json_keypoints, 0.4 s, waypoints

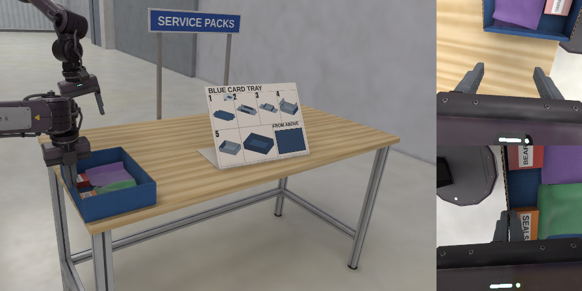R 310 -97 63, 5 5 -100, 100 -2 5, 2. L 420 112 182, 21 -1 -98, -98 2 -21, 80. Base. Camera 134 -997 533, 55 75 -37, 82 -57 7
{"right": {"points": [303.6, -103.9, 182.8, 298.7, -97.0, 62.6, 320.8, -97.6, 63.7]}, "left": {"points": [395.0, 113.5, 299.3, 370.9, 112.7, 171.6, 468.7, 110.9, 192.3]}, "base": [0.0, 0.0, 0.000]}

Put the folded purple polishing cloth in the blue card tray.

{"right": {"points": [322.1, -93.7, 182.3, 317.2, -86.8, 62.0, 341.1, -87.4, 63.4]}, "left": {"points": [395.4, 113.6, 299.2, 371.2, 112.8, 171.5, 469.1, 111.0, 192.2]}, "base": [0.1, 0.2, 0.000]}
